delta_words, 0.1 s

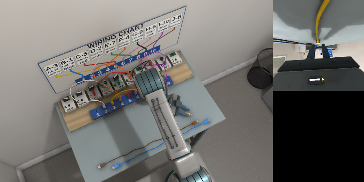R 275 1329 515, 81 57 -16, 19 1 98, 22. Base. Camera 1358, 1 90 43, 100 -1 0

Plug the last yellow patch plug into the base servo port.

R down 11 away 1 tipaway 0 B500500500
